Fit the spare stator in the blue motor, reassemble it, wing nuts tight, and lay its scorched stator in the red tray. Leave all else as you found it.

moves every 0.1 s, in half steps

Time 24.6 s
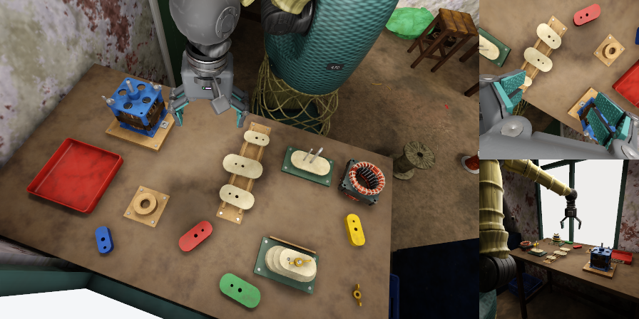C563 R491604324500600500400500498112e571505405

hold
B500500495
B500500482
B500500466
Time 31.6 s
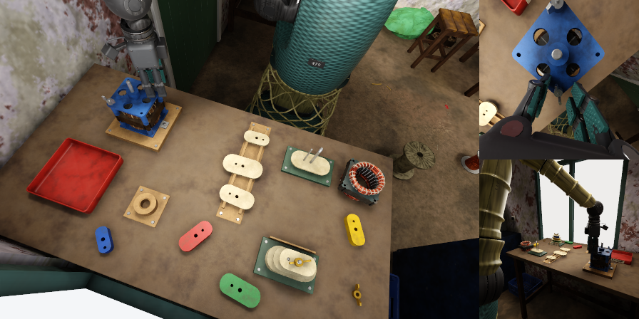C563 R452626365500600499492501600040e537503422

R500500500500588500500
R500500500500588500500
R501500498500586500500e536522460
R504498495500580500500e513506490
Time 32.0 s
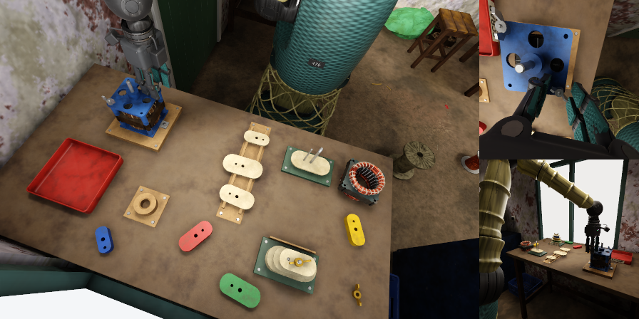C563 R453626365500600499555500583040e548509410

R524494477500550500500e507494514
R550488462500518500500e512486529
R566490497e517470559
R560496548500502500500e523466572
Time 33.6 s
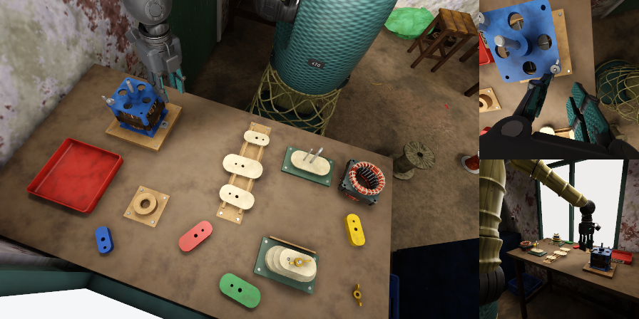C563 R463625363499600500572500569040e551506417

R514498560498504499500e499476551
R467498564
R443502561501504498500
R441500554
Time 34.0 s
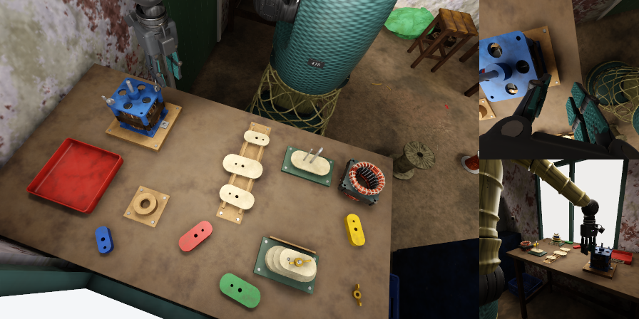C563 R457625376500600499574500567040e547502426

R443496512500504500500
R447498466
R485502442502504501500
R532502437e516510476
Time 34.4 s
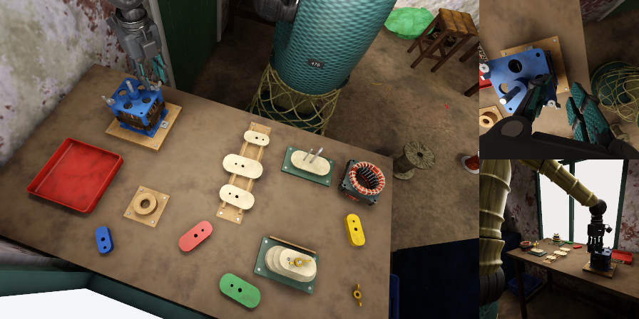C563 R450625370501600500576500565039e540504421

R559498435499502502500e530508484
R560498442499502502500e539508484
R560502481500504500500
R555500529
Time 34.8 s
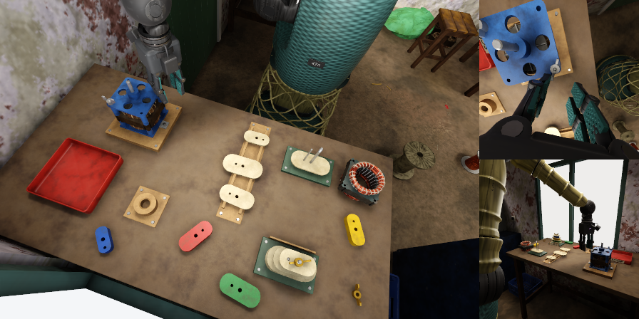C563 R463625362499600500577500564040e548505419

R517496559498502499500
R471498566498504499500
R447502567501504498500
R445500560
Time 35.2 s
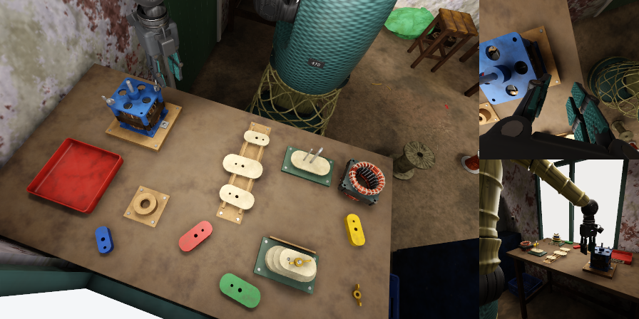C563 R457625376500600499578500562040e547502426

R444496516500502500500
R446500469502504501500
R482502439502504501500
R527500433
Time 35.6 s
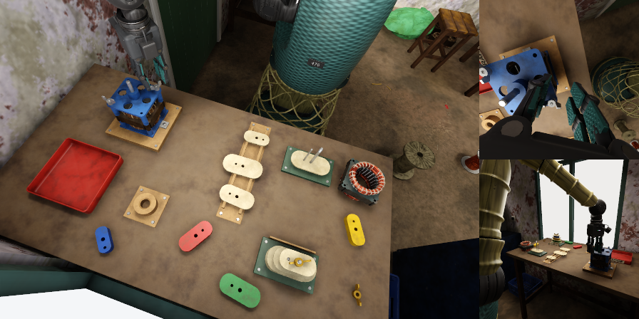C563 R451625369501600500580500560039e540503422

R553496433499504502500
R557498439
R558502480500502500500
R556500527498502499500
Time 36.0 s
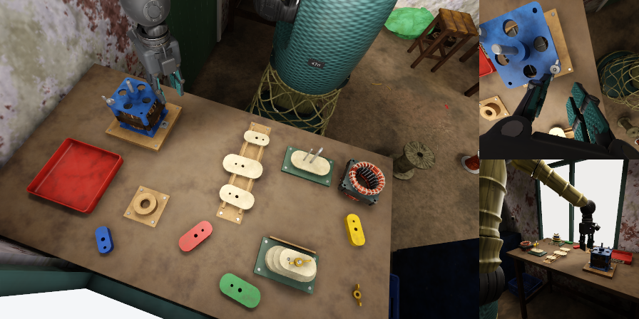C563 R463625361499600500581500559040e550506417

R522496557498504499500
R477498566
R451502568501504498500
R448500563
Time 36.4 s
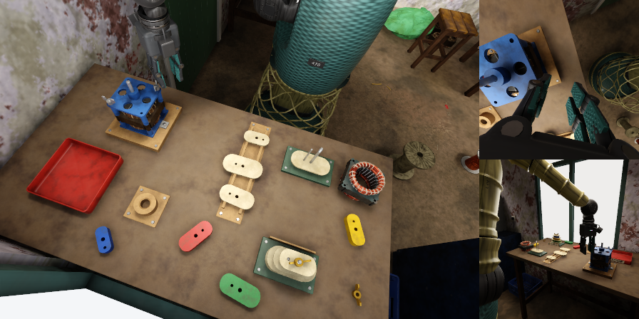C563 R458625375500600499583500556039e549503424

R446496521500502500500
R445500476502502501500
R475502449502504501500
R515502448499506502500
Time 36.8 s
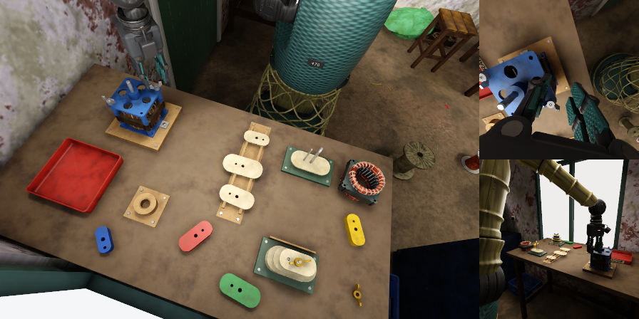C563 R451625371501600500584500554039e541504421

R522500457499518502500
R505504467499528502500
R495510481500520500500
hold
